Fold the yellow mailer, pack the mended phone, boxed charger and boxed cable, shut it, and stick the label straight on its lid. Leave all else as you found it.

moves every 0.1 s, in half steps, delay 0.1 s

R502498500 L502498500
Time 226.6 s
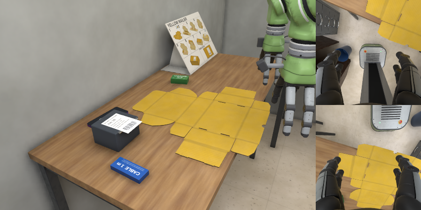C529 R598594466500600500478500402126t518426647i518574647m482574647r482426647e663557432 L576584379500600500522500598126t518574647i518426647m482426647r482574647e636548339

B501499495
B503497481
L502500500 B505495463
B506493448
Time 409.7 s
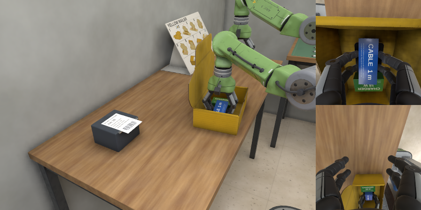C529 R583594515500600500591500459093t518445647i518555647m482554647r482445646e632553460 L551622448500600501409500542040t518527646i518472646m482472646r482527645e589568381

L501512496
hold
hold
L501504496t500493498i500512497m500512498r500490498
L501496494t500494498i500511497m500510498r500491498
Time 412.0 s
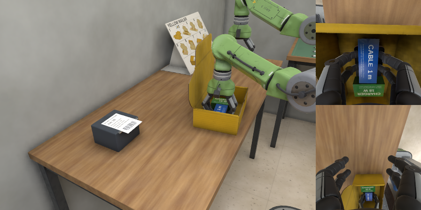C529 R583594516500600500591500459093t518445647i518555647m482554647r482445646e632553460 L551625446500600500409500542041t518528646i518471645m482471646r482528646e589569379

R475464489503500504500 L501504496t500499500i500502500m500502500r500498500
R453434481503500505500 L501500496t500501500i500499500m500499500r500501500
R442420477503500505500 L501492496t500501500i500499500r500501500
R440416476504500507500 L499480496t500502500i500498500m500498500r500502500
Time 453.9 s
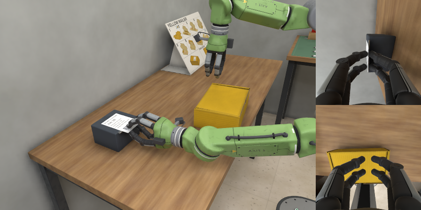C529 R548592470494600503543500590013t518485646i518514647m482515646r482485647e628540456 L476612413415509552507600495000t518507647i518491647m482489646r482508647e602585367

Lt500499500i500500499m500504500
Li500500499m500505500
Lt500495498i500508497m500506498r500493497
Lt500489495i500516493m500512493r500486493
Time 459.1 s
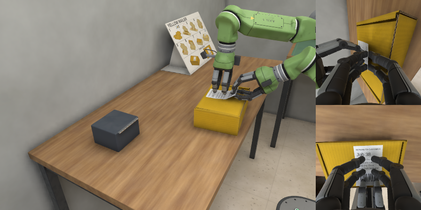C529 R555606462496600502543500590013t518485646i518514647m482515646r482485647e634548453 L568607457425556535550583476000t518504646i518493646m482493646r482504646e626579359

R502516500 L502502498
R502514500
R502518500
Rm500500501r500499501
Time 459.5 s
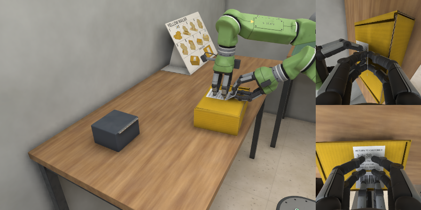C529 R555609462495600502543500590013t518485646i518515647m482515646r482486646e634549453 L568608457426558535552582475000t518504646i518493646m482493646r482504646e626578359

hold
hold
Ri500501500r500498501 L500500500
Rm500500502r500498502
hold
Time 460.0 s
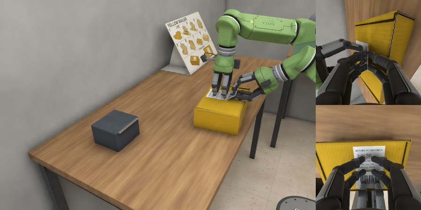C529 R555609462495600502543500590013t518485646i518515646m482515646r482486646e634549453 L568608457426558535552582475000t518504646i518493646m482493646r482504646e626578360

hold
Rr500497502
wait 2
Lt500487493i500519490m500517491r500483490
Lt500492495i500513494m500512493r500489494
Rm500501502r500496502 Lt500499499i500503499m500502499r500498499
Lt500503500i500497500m500497500r500503500
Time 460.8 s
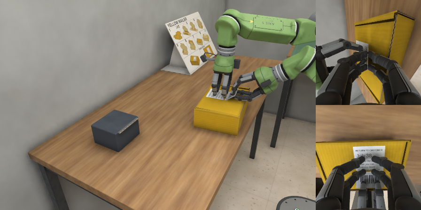C529 R555609462496600502543500590014t518485646i518515646m482515646r482486646e633549453 L568608457426558535552582475000t518504646i518493646m482493646r482504646e626579360

Lt500504500i500496500m500497500r500504500
Lt500504500i500496500m500496500r500505500
Lt500504500i500496500r500505500
Rr500495502 L500502500t500508500i500494500m500494500r500510500
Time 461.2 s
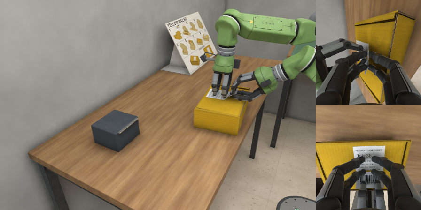C529 R555609462496600502543500590014t518485646i518515646m482515646r482486646e633549453 L568608457426558535552582475001t518507646i518490646m482489646r482505646e626578360

Lt500511501i500494500m500493500r500514501
Lt500511501i500496500r500515501
Lt500510502m500498501r500515502
Lr500515502
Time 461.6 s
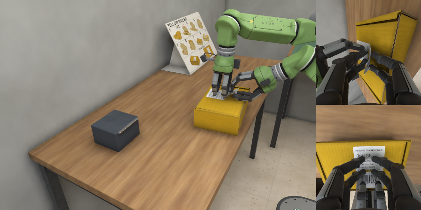C529 R555609462496600502543500590014t518485646i518515646m482515646r482486646e633549453 L567607457426557535552582475014t518514646i518484646m482483646r482509645e626578360

L504504497t500504501i500501500r500508502
Rr500494502 L504502497t500496499i500507498m500506498r500498500
Rm500502502 L505500497t500491497i500513495m500512495r500491497
Rm500502503r500494503 L507498496t500489496i500515494m500514494r500488495
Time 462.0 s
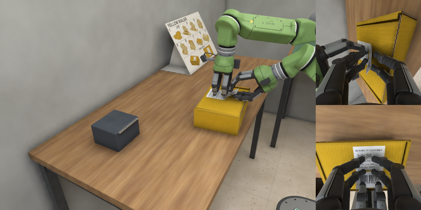C529 R555609462496600502543500590014t518485646i518515646m482514646r482486646e633549453 L567606457426558535552582475016t518517646i518485646m482484646r482511645e626578360

L515494493t500503502i500495502m500497502r500507502
Rm500503503 L526492488m500492504r500510502
L541490481t500507503i500488504m500491504r500510501
L550490475t500502500i500495501r500508499
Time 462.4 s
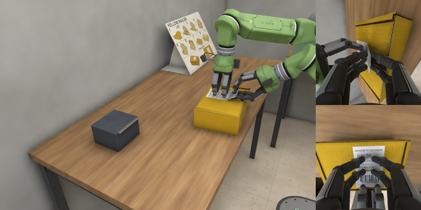C529 R555608462496600501543500590014t518485646i518515646m482513647r482485647e633549453 L570606456426558535552582475009t518514646i518489645m482488645r482513648e626578358

Rm500506503 L537492482
Ri500500501m500507503 L521494492r500503497
Rm500508503r500493503
Rm500509503 Lr500500499
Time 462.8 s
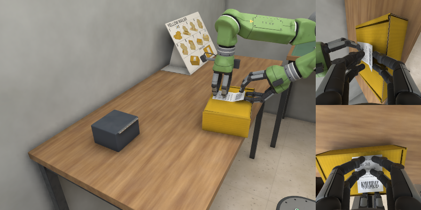C529 R554608461496600501543501590014t518485646i518515646m482511646r482486646e633549453 L576605453426557535552582475016t518516646i518484646m482484647r482519647e626578354

Rm500510503 Lr500497500
Rm500511503
Rm500512503
Rm500512503
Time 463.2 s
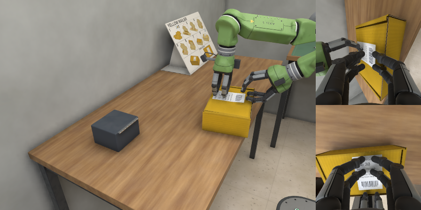C529 R554608461495600501543501590013t518485646i518515647m482512646r482486646e634549453 L577605453426557535552582475016t518516646i518484646m482484647r482518646e626578355

Rm500512503r500492503 L496502501
hold
Rm500511503
Rm500511503
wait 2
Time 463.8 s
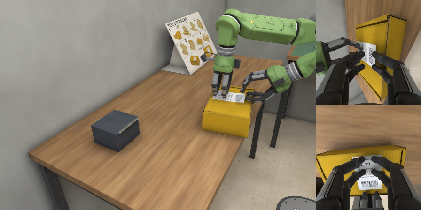C529 R554608461495600501543501590013t518485646i518515647m482515646r482486646e634549453 L576605453426557535552582475016t518516646i518484646m482484647r482517646e626578355

R502498502t500494501i500507500m500518503r500485503 L511486463499498496500t500506500i500494500m500493500r500506500
R508476498500498500500t500488501i500514500m500525502r500477502 L523470426496494493500t500512500i500488500m500488500r500511500
R535466480500492502500t500488500i500513500m500524500r500477500 L524460409496492491500t500516500i500484500m500483500r500516500
R564466466502488502500i500508500m500504498r500495498e558514486 L517456406496492489500t500517500i500483500m500483500r500517500
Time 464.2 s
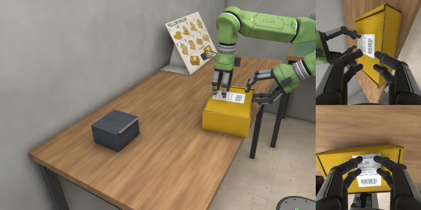C529 R555605461495600501542501591030t518477647i518523647m482533649r482470649e634548453 L579601443427561532555579475032t518524646i518477646m482477647r482523646e626576348

R569478467m500493498r500505498e557528488 L495456409495494487500t500511500
R556494476m500490499e543528491 L466458415493496485500
R538510484r500505499 L441460424492498483500
R523524493m500497500 L436464438492498483500
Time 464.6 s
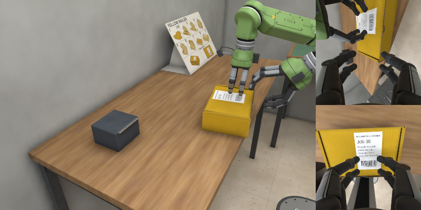C529 R568602455494600502538500593040t518472646i518528647m482530647r482470647e647553451 L576592423434570528565572474059t518538646i518463646m482463647r482537646e630571334

R512530498 L460478464
R504530499 L485492487
R502524500
R502518500 L502500500
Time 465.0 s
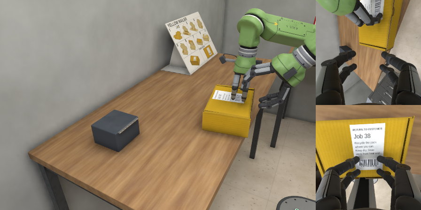C529 R570608454495600502538500593040t518472646i518528647m482529647r482471646e650556450 L568589417438574525569567472059t518538646i518462646m482463647r482538646e639568336

R502516500
R502520500m500499500
hold
R502516502i500499500m500498501r500500501
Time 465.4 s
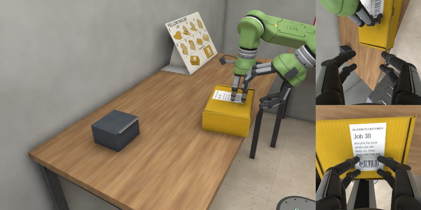C529 R570609454495600502538500593040t518472646i518529647m482529646r482472646e649556450 L569588416438574525569567473059t518538646i518462646m482463647r482538646e639568336

R500502502497498496500
R493484506
R474476512497500496500m500498501r500501501
R455478518m500499500
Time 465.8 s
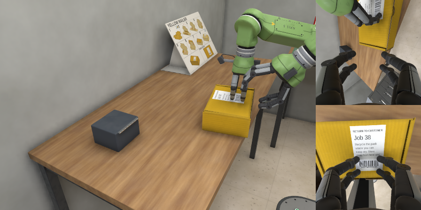C529 R569607455497600501537500593039t518472646i518528647m482528647r482472647e648555451 L568589417438574525569567473059t518538646i518462646m482463647r482538646e639569336

R447494521499500496500m500500499
R451506520499500496500
R468516515m500501500r500500499
R489520506
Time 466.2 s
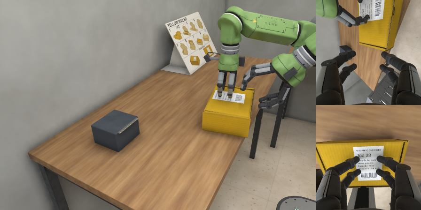C529 R558607459501600500537500593039t518472646i518528647m482527646r482472647e635552453 L568589417438574525569567473059t518538646i518462646m482463647r482538646e639568336

R500520502
R504518499
R504520499i500501501
R504516499
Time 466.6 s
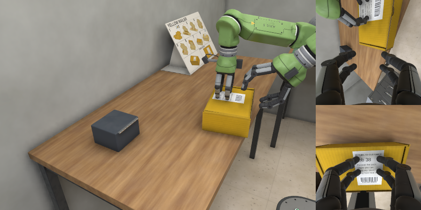C529 R557608460499600501538500593039t518472646i518527646m482528646r482472646e634553453 L569588416437574525569567473059t518538646i518462646m482463647r482538646e639568335

R504496499
R505470503t500499501r500499501
R503438522
R506422546
